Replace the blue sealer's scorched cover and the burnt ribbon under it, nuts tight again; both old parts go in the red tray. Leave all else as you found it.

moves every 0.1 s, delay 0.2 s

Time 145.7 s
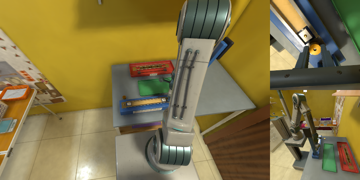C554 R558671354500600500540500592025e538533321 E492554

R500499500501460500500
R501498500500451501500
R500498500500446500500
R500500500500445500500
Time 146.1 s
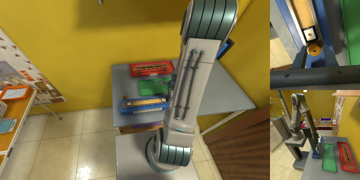C554 R558671355500600500481500598036e542532319 E492554

R500500500500445500500
R500500500500445500500
R500500500500445500500
R500500499500445500500
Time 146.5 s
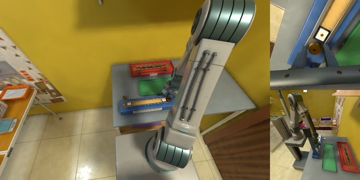C554 R558671354500600500423500564036e548532317 E492554

R500500500499445500500e520502495
R500500500499445500500
R500500500500445500500
R500500500500445500500
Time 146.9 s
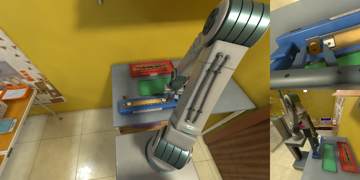C554 R558671354500600500400500491036e556533315 E492554

R500500500500445500500
R500500500500447500500
R500500500500455500500
R500500500500467500475
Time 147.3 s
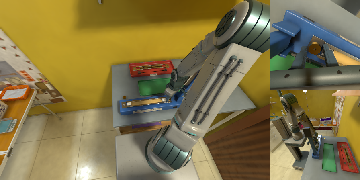C554 R558671354500600500435500424036e562534312 E492554

R500500500500492500500
R500500500500518500500
R500500500500539500500
R500500500500550500500
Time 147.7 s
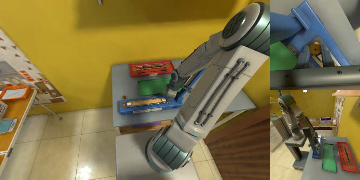C554 R558671354500600500449500414025e564534312 E492554

R500500500500554500500
R500500500500555500500
R500500500500555500500
R500500500500556500500
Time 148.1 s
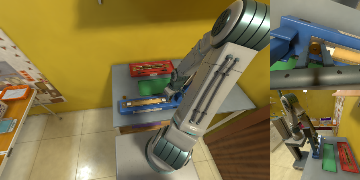C554 R558671354500600500404500470025e557533314 E492554

R499500500500556500500
R499500500501555500500
R499500500501555500500
R499500500500555500500
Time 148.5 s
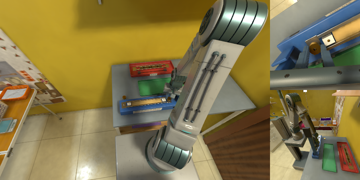C554 R558671354500600500412500547025e550532317 E492554

R499500500500555501500
R499500500500555501500e489500504
R499500500500555500500
R498500500500554500500
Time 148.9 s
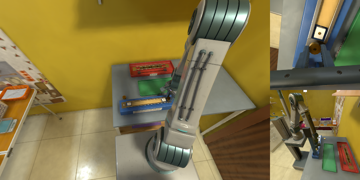C554 R558671354500600500471500596025e543532319 E492554

R498500500500545500500
R498500500500534500500
R498500501500519500500
hold
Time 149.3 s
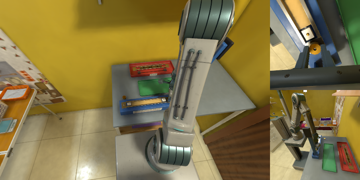C554 R558671354501600500534500594025e538533320 E492554

hold
hold
R498500501501487501511
R498500501501474501500
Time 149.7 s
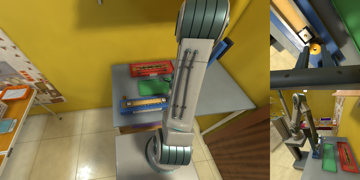C554 R558671354501600499541500591025e537533321 E492554

R499500501500459500500
R500500500500450500500
R500500500500445500500
R500500499500444500500
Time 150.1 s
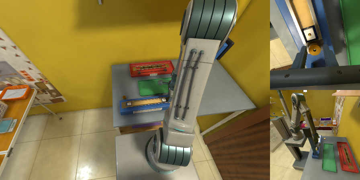C554 R558671354500600500491500600036e542533319 E492554

R500500500500444500500
R500500500500445500500e520501494
R501500500500445500500
R501500500500445500500
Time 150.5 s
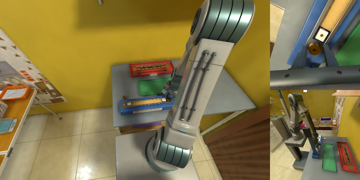C554 R558671354500600500423500564036e548532317 E492554

R500500500500445500500
R500500500499445500500
R500500499499445500500
R500500500500445500500
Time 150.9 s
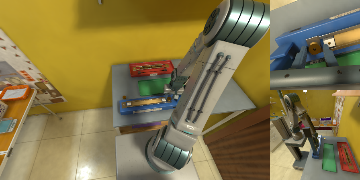C554 R558671354500600500400500491036e556533315 E492554

R500500500500445500500
R500500500500447500500
R500500500500455500500
R500500500500467500475
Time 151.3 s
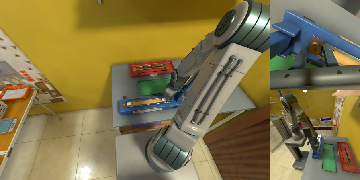C554 R558671354500600500435500424036e562534313 E492554

R500500500500492500500
R500500500500518500500
R500500500500539500500
R500500500500550500500
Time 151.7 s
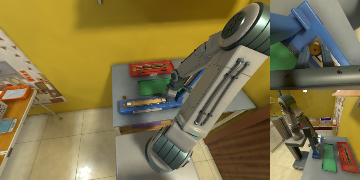C554 R558671354500600500449500414025e564534312 E492554

R500500500500554500500
R500500500500555500500
R500500500500555500500e486498504
R499500500501556500500
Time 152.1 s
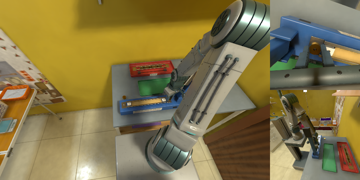C554 R558671354500600500402500480025e557533314 E492554

R499500500501556500500
R499500500500555500500
R499500500500555500500
R499500500500555500500
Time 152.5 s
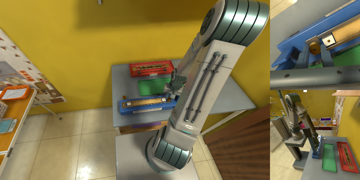C554 R558671354500600500412500547025e550532316 E492554

R499500500500555500500
R499500500500555500500
R499500500500555500500
R499500500500554500500
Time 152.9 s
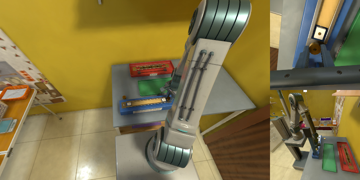C554 R558671354501600500471500596025e543532319 E492554

R499500500500546500500
R499500500500534500500
R499500501500519500500
hold
